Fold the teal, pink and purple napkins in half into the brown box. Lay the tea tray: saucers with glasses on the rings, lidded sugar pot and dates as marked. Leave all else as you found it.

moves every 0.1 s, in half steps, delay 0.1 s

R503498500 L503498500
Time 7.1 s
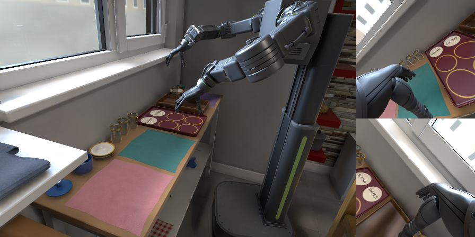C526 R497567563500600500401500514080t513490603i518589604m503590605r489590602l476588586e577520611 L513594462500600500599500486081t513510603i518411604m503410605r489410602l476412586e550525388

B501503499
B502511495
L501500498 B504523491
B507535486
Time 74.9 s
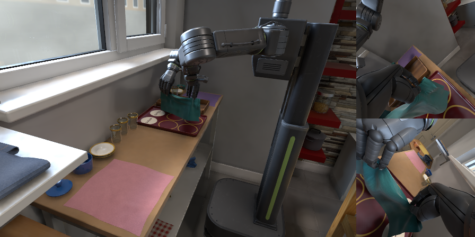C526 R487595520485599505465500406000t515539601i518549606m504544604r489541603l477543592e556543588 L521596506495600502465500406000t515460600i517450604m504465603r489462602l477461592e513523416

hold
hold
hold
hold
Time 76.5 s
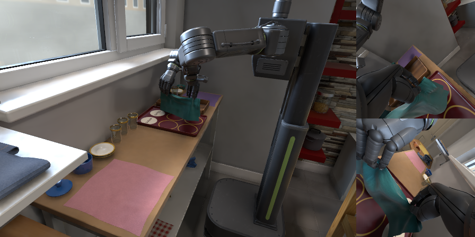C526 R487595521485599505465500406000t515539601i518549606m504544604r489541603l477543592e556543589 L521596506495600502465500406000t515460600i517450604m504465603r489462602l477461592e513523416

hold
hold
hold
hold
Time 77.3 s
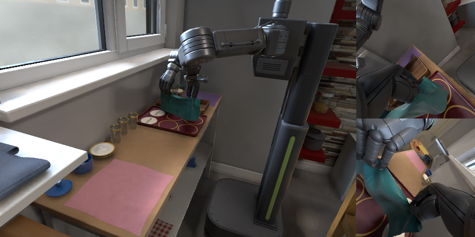C526 R487595521485599505465500406000t515539601i518549606m504544604r489541603l477543592e556543589 L521596506495600502465500406000t515460600i517450604m504465603r489462602l477461592e513523416

R501500516 L502500517
R497502533500500503500 L500500536
R495504549502500504500 L498502552
R492506565502500507500 L497504569
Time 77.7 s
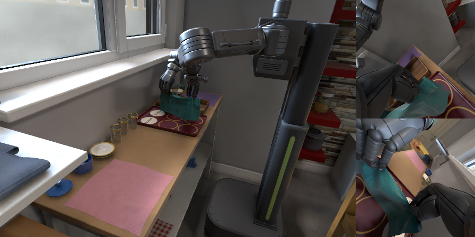C526 R487596523485599505465500406000t515539601i518549606m504544604r489541603l477543592e557543590 L521596509495600502465500406000t515460600i517450604m504465603r489462602l477460592e511524420

R491508577502500507500 L496504580
R490510581502498507500 L496504586500498500500e473508583
R493510581502498507500 L499506586e477508588
R497514576 L501510580
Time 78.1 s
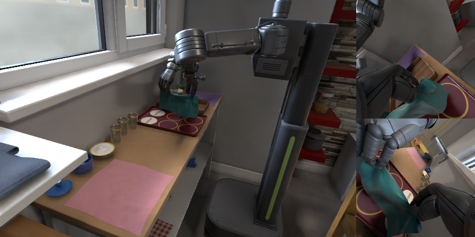C526 R485597534481598506465499406000t515539601i518549606m504544604r489541603l477543592e561544595 L520597521495600501465500406000t515460600i517450604m504465603r489462602l477461592e507525433

R502514570501500506500 L508514572
R509518560496500505500 L512516563499500502500
R515520555 L515520555
R518522549495500504500 L518522549496500502500
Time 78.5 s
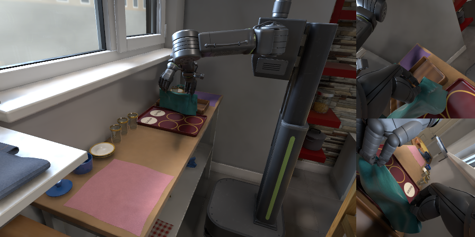C526 R485600546479598505466498406000t515539601i518549606m504544604r489541603l477543592e566546599 L521600533495600501465499406000t515460600i517450604m504465603r489462602l477460592e506527443

R519522548495500504500 L520522546
R517524546492500504500 L521524544
R518524545492500504500 L520524543498500503500
R517524544492500504500 L519524540496500502500e507538546
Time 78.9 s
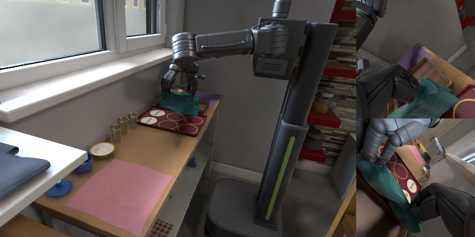C526 R487603552477597502466494406000t515539601i518549606m504544604r489541603l477543592e571549603 L523603539494600499465497406000t515460600i517450604m504465603r489462602l477460592e506530452

R518526539492500504500 L518524539496500502500e511548539
R516526538492500504500 L517526536496498502500e513552535
R516526535490500503500 L516526535496498502500e514550534
R513526535489500504500 L517526534496500502500e516548535
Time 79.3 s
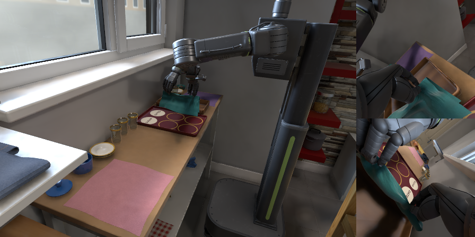C526 R490608559475597497466489407000t515539601i518549606m504544604r489541603l477543592e575552605 L526608546494600496466494406000t515460600i517450604m504465603r489462602l477461592e507537458

R513526535489500504500 L514526534495500504500e516540538
R513526535489500504500 L515526532e515532539
R514526534492502504500 L514526534495500504500e515528542
R514526534492502504500 L515528532e516528541
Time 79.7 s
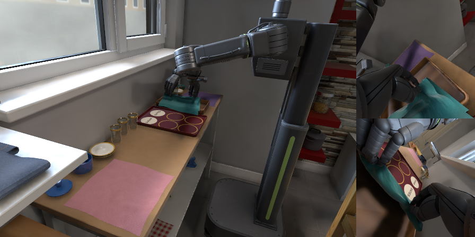C526 R491611564473596492467483407000t515539601i518549606m504544604r489541603l477543592e579556606 L527611551492600494466492406000t515460600i517450604m504465603r489462602l477461592e509543464

R515526532492500504500 L514526531496500502500e521536539
R514526531490500503500 L515526529496500502500e521536534
R512528527489500504500 L513528525496500502500e523536533
R510528526489500504500 L512528524496500502500e524536531
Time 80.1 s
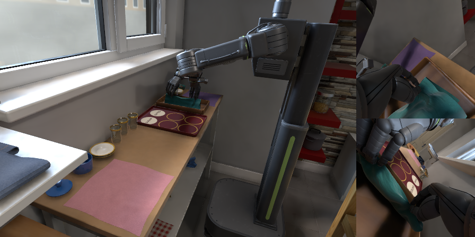C526 R494616570472595487466477409000t515539601i518549606m504544604r489541603l477543592e582559606 L529616557492599491466489407000t515460600i517450604m504465603r489462602l477461592e512548469

R512528524492500504500 L512528524496500502500e525534530
R512528524492500504500 L512528524496500502500e525534530
R512528524492500504500 L513528523496500502500e527532531
R510528526492500504500 L513528523498500503500
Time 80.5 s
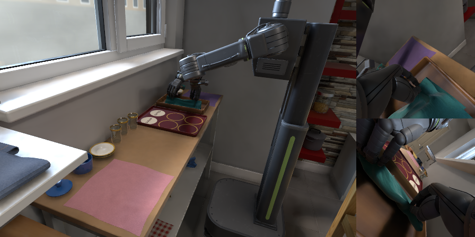C526 R495620573470594483467473410000t515539602i518549606m504544604r489541603l477543592e584562604 L531620560491599489466487407000t515460600i517450604m504465603r489462602l477461592e516553474

R510528526492500504500 L511528521495500504500
R510526523492500504500 L510526520
R509522517493500502500 L509524517
R507518513 L507518513499500502500
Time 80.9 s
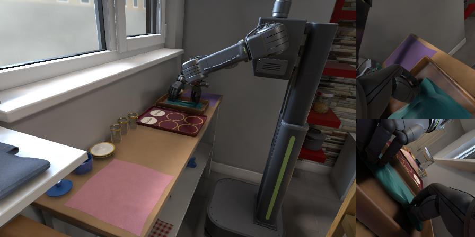C526 R496625577468592478468467411000t515539602i518549606m504544604r489541603l477543592e584564602 L532625564490599486466484408000t515460600i517450604m504465603r489462602l477461592e520555479

R505512509497500500500 L505514509499500502500
hold
hold
hold
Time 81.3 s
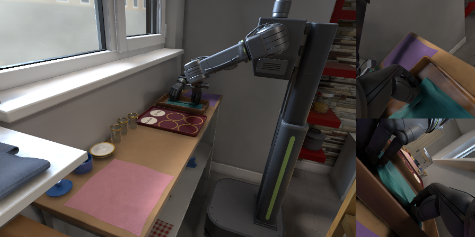C526 R497626579468592476468466412000t515539602i518549606m504544604r489541603l477543592e583565601 L533626566489598486466483408000t515460600i517450604m504465603r489462602l477461592e521556481

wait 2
Rt500511495i499488495m500497499 Lt501482489i500516494m501505497r500499500l499499500
Rt499509496i499489496 Lt500490496i500511496m500499499r500496501l499496500
R501498498t499507497i499490496m500498499r500501500 Lt498505503i501504500m500489502r500493500l499491500
Rt498502500i499494498m500501500r500504500l500503500 Lt497511504i501501500m500486502r500493500l500491500
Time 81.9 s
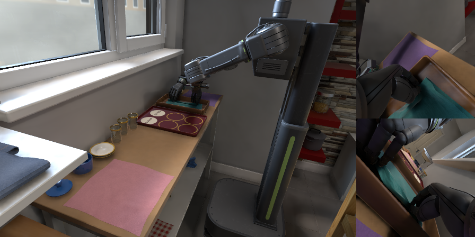C526 R497627579468592476468466412000t515538602i518549606m504544604r489541603l477543592e583565601 L533626566489598486466483408000t515460600i517450605m503464603r489459602l477458592e521556481

R501498498t498494502i500498499m499504501r500507500l500506500 Lt497513504i501502500m500486502r500493500
R501498498t498491503i500500499m499505501r500507500l500505500 Lt497511503m500489502r500494500l500495500
Rt498489502i500503500m500507501r500508500l500506500 Li500498500m500491501r500494500l500495500
Rl500506500 Lt500502500m500493501
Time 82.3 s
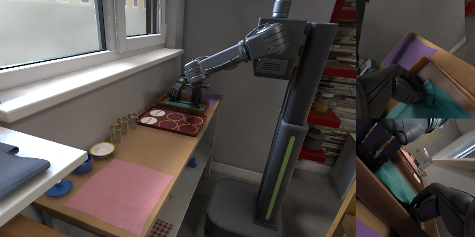C526 R497627579468592476468466412004t513532604i518548605m503548605r489548602l477549592e583565601 L533627566489598486466483408010t512473605i518451605m503449605r489451602l477449592e521556481

Rt500496500
Li500499500
R501498498t500496500i500503500m500502500r500503500l500503500 Lt500502500i500497500m500496500r500497500l500497500
hold
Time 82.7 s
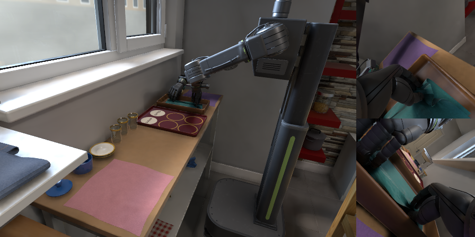C526 R497627579468592476468466412012t513527604i518552605m504552605r489552602l477554592e583565601 L533627566489598486466483408015t513473605i518448605m503444606r489448602l477446592e521556481

R501498498t500496500 Lt500502500
Rt500496501m500501500 Lm500499500
R503498500t500495501i500502500m500502500r500501500l500502500 L503496500t500502500i500499500r500499500l500498500
R503494502 L503494502i500499500m500502500r500499500
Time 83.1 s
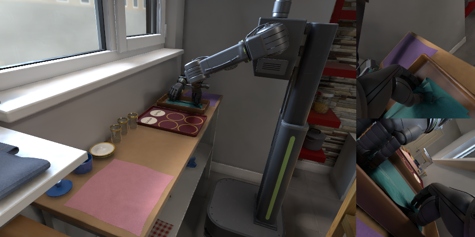C526 R497626579468592476468466412018t512524604i518555605m504555605r489555602l477557592e583565601 L533626566489598486466483408020t512476605i518445605m503442605r489445602l476443592e521556481

R505492506t500495501r500501500 L504490505t500502500i500498500r500498500
R505488509 L505486509i500499500r500499500
R506484512t501496500i500501500m500501500r500501500l500501500 L507484511i500499500r500499500
R507480513t501500500 L507482511
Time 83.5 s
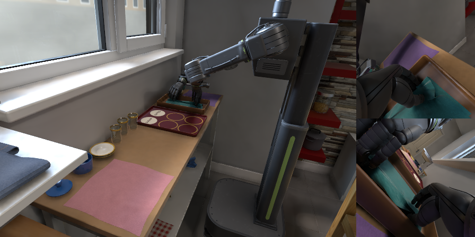C526 R497625581468592477468466412024t512520605i518556605m504556605r489556602l477558592e584564602 L533625567489598486466483408021t512478605i518444605m503444605r489443602l476442592e521556482

R509476515i500501500m500502500r500502500l500502500 L507478511t500501500i500499500m500499500r500499500l500498500
R510472513t500502500 L507474511r500499500
R511468511t499500500i500502500m500502500r500502500l500502500e513482523 L507468511t500502500i500498500m500498500r500498500
R511462509t499499499 L506462512e502498507
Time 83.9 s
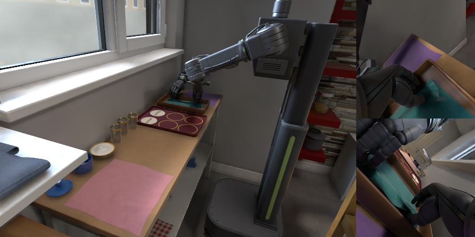C526 R499621583468592477468466412024t513521605i518557605m504558606r489558603l477560592e586563605 L534622569489598486466483408023t512479605i518443605m503443605r489442602l476440592e521554483

R511462509 L505462509m500498500l500499500e505504504
R509466507t500499500 L504466508m500499500e508510503
R508474503 L505474504e506508502
Le505506504
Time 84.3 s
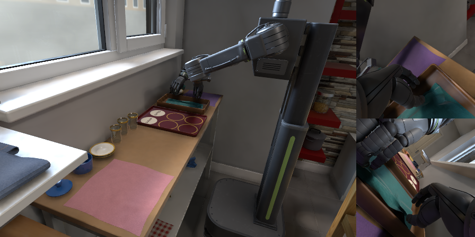C526 R500616584468592477468466412026t512520605i518559605m504559606r489559603l477561592e588560608 L535616571489598486466483408026t512480605i518442605m503441605r489441602l476439592e522555484

hold
L501496498
R501496498
hold
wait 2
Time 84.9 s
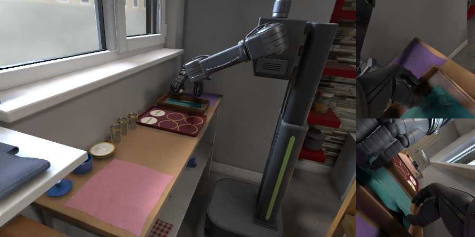C526 R500615585468592476468466412026t512520605i518559605m504559606r489559603l477561592e589559609 L535616571489598486466483408026t512480605i518442605m503441605r489441602l476439592e522555484

hold
R501498496 L501498496
hold
hold
R501498496
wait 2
R503494492i500501500m500501500r500501500l500501500 L501494493t501501500i500499500m500499500r500499500l501499500
R505488486t500498500i500502500m500502500r500503500l500503500 L501488488t501503500i500497500m500498500r500497500l501498500
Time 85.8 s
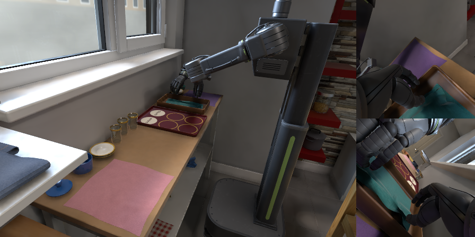C526 R500615584468592476468466412026t512520605i518559605m504559606r489559603l477561592e589559609 L535615571489598486466483408026t512480605i518441605m503441605r489441602l477439592e522555483

R510476475i500502500m500502500 L500478480t500503500m500498500l500497500
R513464464i500502500m500502500 L499470469m500498500
R511460447501500498500t500497500i500503500m500503500r500503500l500503500 L497466455t500503500i500497500m500497500r500497500l500497500
R507460432502500497500t500498500i500502500m500502500r500501500l500501500 L495466441503500500500i500498500r500498500
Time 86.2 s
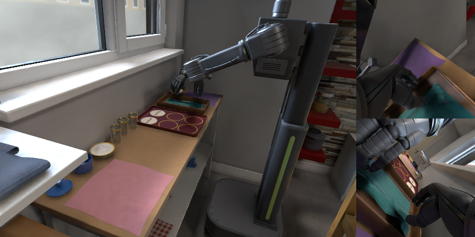C526 R501612581468592477468466412030t512518605i518561605m504561606r489562603l477563592e591558611 L535612568489598486466483408031t513482605i518439605m503439605r489438602l477436592e519554480

R498470418505500494500t500495500i500504500m500504500r500504500l500504500 L492476423504500498500t500504500i500496500m500496500r500496500l500496500
R492484405507500491500t500498500i500501500m500502500r500501500l500501500 L488488407507500498500t500502500i500498500m500498500r500498500l500498500
R484496397511500489500t500495500i500505500m500505500r500505500l500505500e451488485 L487498396508500496500t500505500i500496500m500496500r500496500l500496500
R478504392514500485500t501498500i500502500m500501500r500502500l500502500 L486506388509500495500t500502500i500498500m500498500r500498500l500498500e496530375
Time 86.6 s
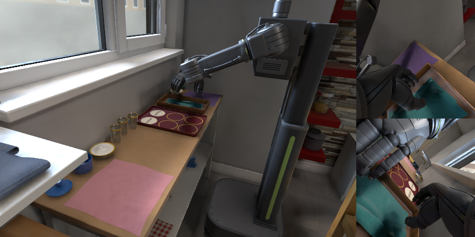C526 R501608569471594479467470411038t512514605i518564605m503565606r489565603l476566592e589556611 L533609557490599488466486407038t512486605i518435605m503435605r489435602l477433592e515554466

R475508389515500484500t501495500i500505500m500505500r500505500l500505500 L484510384509502495500t500505500i500495500m500496500r500495500l500495500e504530368
R473510388515498484500t500498500i500502500m500501500r500502500l500501500 L482512382511502496500t500502500i500498500m500498500r500498500l500498500e509522368
R474512386515498484500t500495500i500505500m500505500r500505500l501503500 L482512382510502497500t500505500i500495500m500495500r500495500l500497500e511506369
R474512386515498484500t500498500i500502500m500502500r500502500 L482512382510500497500t500502500i500498500m500498500r500498500e514494371
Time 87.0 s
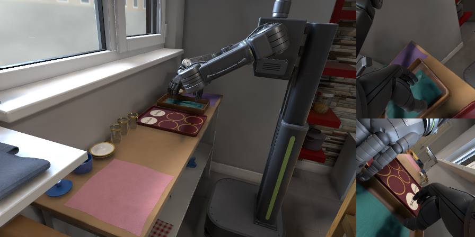C526 R496610550481597487465481408047t513510605i518569605m503569606r489570603l477571592e577554605 L530611538492600495465492407048t512491605i518430605m503430605r489430602l477428592e515558446

R473512388515500484500t500495500i500505500m500505500r500505500l500505499 L485512382509500495500t500505500i500495500m500495500r500495500l500496499e520486374
R475512389515500484500t500497500i500502500m500503500r500502500l500503499 L486512385509500495500t500503500i500498500m500498500r500498500l500498499e525480377
R476512398514500485500t500495500i500504500m500505500r500504499l500503499 L485512392508502496500t500505500i500496500m500496500r500496500l500496499e526476388
R478510407513500487500t500497500m500503500 L488510405508502496500t500503500l500498500e527476404
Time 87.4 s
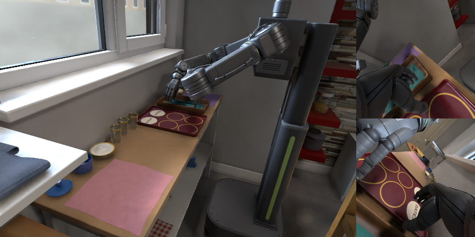C526 R492613534490599495464492407056t513505605i518573605m503574606r489574602l477575591e565553595 L528613520494600500464498407056t512495605i518426605m503426605r489426602l476424591e519555426

R485506428510500490500t500497500i500503500r500503500 L491508424t500503500m500497500r500497500l500498500e522478426
R489502449l500501500 L495506448504500498500l500499500
R495502471m500501500 L498504470
R500500487l500501500
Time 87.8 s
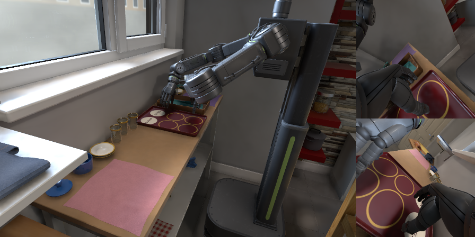C526 R490614525494600500464497407061t513502605i518576605m503576606r489577602l477577591e559552587 L526614511495600503464501407061t512498605i518424605m503424605r489423602l476423591e522553416

L501500496
R503498500
L503498500
hold
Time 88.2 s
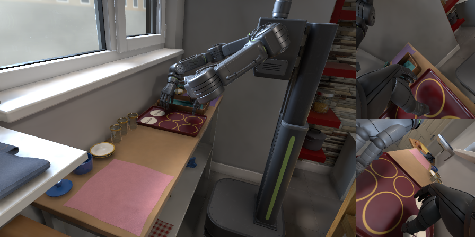C526 R490614524494600500464497407061t513502605i518576605m503576606r489577602l477578591e559552586 L526614510496600503464502407061t512498605i518424605m503424605r489423602l476422591e522552416

hold
hold
R503500502 L503500502
hold
hold
R503498502 L503498502
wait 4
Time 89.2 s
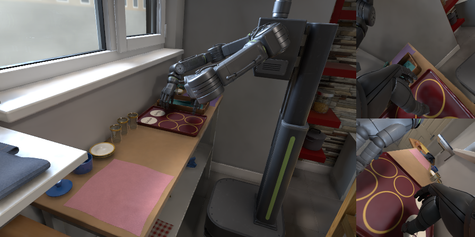C526 R490614524494600500464497407061t513502605i518576605m503576606r489577602l477578591e559552586 L526614510496600503464502407061t512498605i518424605m503424605r489423602l476422591e522552416

B500503500
B500509500
B500517500
B500524500
L499500494 B500531500
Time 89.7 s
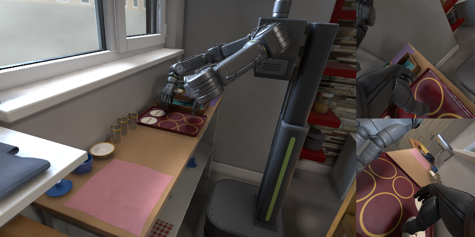C526 R488614519494600499463497407061t513502605i518576605m503576606r489577602l477578591e557552581 L524614505495600503464501407061t512498605i518424605m503424605r489423602l476422591e520552410

B500537500
B500543501
B500548501
B499553500
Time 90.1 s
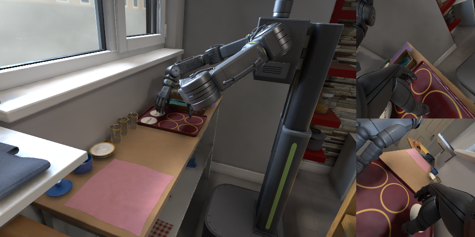C526 R483614505494600499464497407061t513502605i518576605m503576606r489577602l477578591e551552564 L519614491495600503464501407061t512498605i518424605m503424605r489423602l476422591e514552394

B499557500
B500561501
B500564501
B500567500
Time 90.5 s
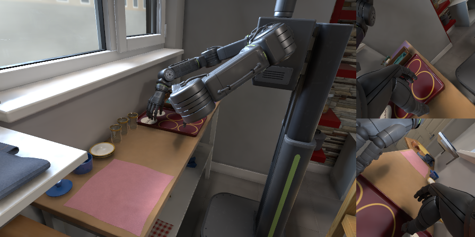C526 R473614478494600499464497407061t513502605i518576605m503576606r489577602l477578591e542552540 L509614464495600503464501407061t512498605i518424605m503424605r489423602l476422591e506552370

B499569500
B500570501
B500570501
B500570501
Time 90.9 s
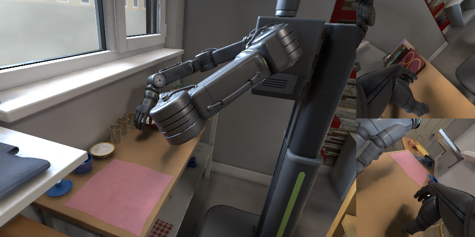C526 R463614450494600500464497407061t513502605i518576605m503576606r489577602l477578591e532552513 L499614436495600503465502406061t512498605i518424605m503424605r489423602l476422591e496552343

B499569500
B499568500
B500565501
B500562501
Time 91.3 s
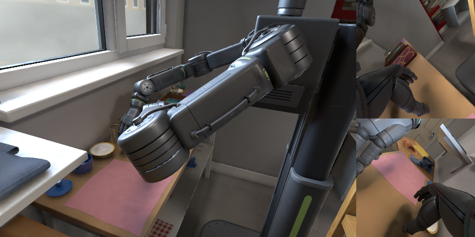C526 R454614423494600500464498407061t513502605i518576605m503576606r489577602l477578591e522552486 L490614409496600503465502406061t512498605i518424605m503424605r489423602l476422591e486552316

B500558501
B500554500
B500549500
B499544500
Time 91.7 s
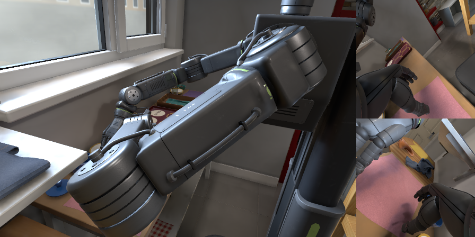C526 R447614404494600500464498407061t513502605i518576605m503576606r489577602l477578591e514552465 L483614390496600503465502406061t512498605i518424605m503424605r489423602l476422591e479553294

B499538501
B500531501
B500524500
R502500504500500500500 B500518500
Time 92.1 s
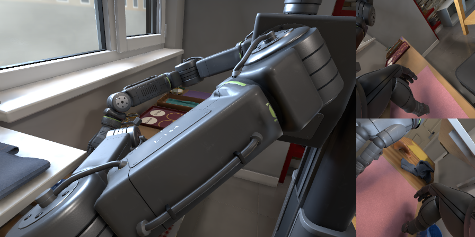C526 R442614389494600500464498407061t513502605i518576605m503576606r489577602l477578591e510552452 L478614375496600504465502406061t512498605i518424605m503424605r489423602l476422591e474553281

B500511500
hold
hold
hold
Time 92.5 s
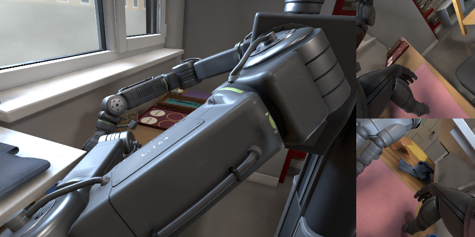C526 R440614386494600500464498407061t513502605i518576605m503576606r489577602l477578591e509552449 L476614372496600503465502406061t512498605i518424605m503424605r489423602l476422591e473553278

hold
hold
hold
R503498500
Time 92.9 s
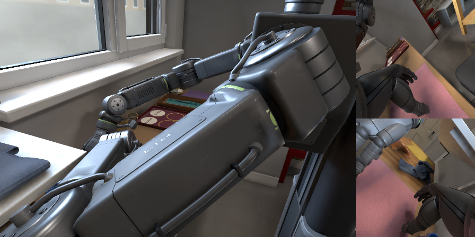C526 R440614386494600500464498407061t513502605i518576605m503576606r489577602l477578591e509552449 L477614372496600503465502406061t512498605i518424605m503424605r489423602l476422591e473552278

hold
hold
R505508504 L502510504
R504520508 L502522507
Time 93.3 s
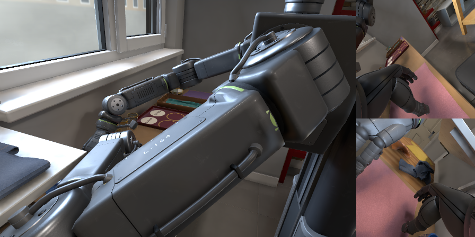C526 R440614386494600500464498407061t513502605i518576605m503576606r489577602l477578591e509552449 L477614372496600503465502406061t512498605i518424605m503424605r489423602l476422591e473553278

R506540515 L503538510500502500500
R508552519 L500550513
R509554517 L500554513
R507550513 L501550511
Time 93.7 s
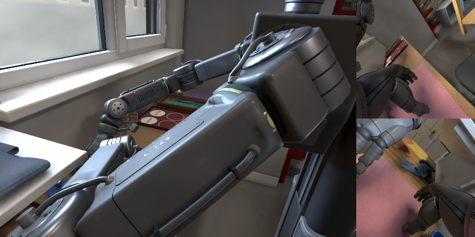C526 R441620388494600500464498407061t513502605i518576605m503576606r489577602l477578591e510556448 L476620374496600503464502407061t512498605i518424605m503424605r489423602l476422591e474556281

R505540509 L502540507
R504532505 L502532504
R503524502 L502524501
R503518500 L502518501
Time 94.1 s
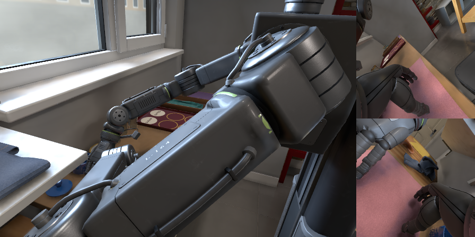C526 R441626389494600500464498407061t513502605i518576605m503576606r489577602l477578591e511559446 L476626375496600503464502407061t512498605i518424605m503424605r489423602l476422591e475559283

hold
L503506500
L503502500
hold
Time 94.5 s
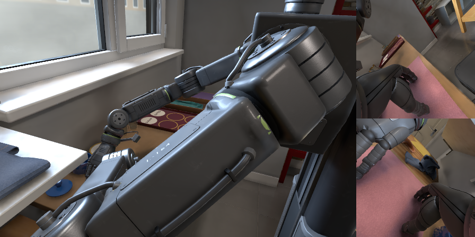C526 R442628389494600500464498407061t513502605i518576605m503576606r489577602l477578591e511560445 L476628375496600503464502407061t512498605i518424605m503424605r489423602l476422591e475560283

hold
R502500501501500498500
R502502501 L502502501
R502504501 L502504501
R503506500 L502506501
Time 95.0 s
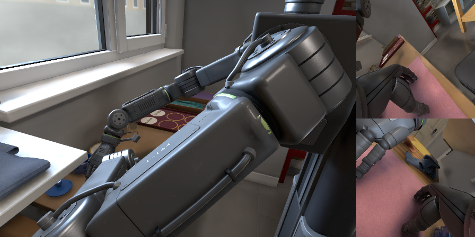C526 R441629389495600500464498407061t513502605i518576605m503576606r489577602l477578591e511560445 L476629375496600503464502407061t512498605i518424605m503424605r489423602l476422591e475560284

R503508500 L503508500
R503510500 L503508500
Rt500502500i500498500m500497500r500498500l500497501 L500510500t501498500i499503500m500503500r500503500l501502501
R502508501t500504500i500496500m500495500r500496500l500495501 L500508500t501496500i499505500m500505500r500505500l501504501
